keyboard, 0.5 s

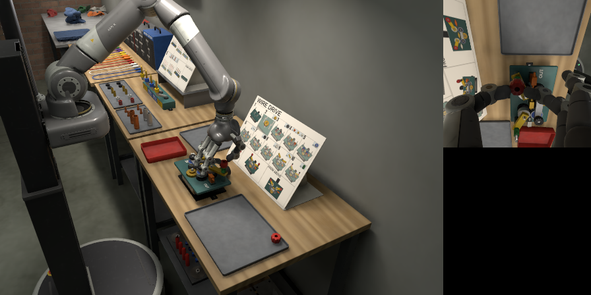R 14 715 1076, 0 100 0, -90 0 -43, 22, tips 0 -24 158, 30 94 176, 0 22 160, -30 95 176. Base. Camera 863, 0 52 85, 100 -1 0

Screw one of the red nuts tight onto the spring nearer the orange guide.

> q24 z4 thumb 0 -7 3 index 0 2 -2 middle 0 12 5 ring 0 2 -1
